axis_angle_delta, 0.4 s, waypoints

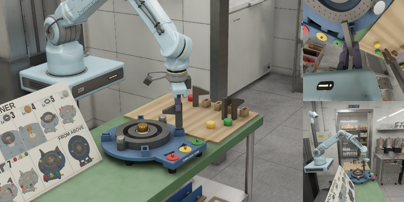R 660 -77 139, 0 0 -100, -68 74 0, 10. Base. Camera 1540 -1277 746, -59 72 -37, 78 62 -4

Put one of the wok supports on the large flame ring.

position: 0.0 0.0 -1.1; rotation: -0.01 -0.99 0.14 0.4; gripper: 0.0
base: 0.0 0.0 0.0
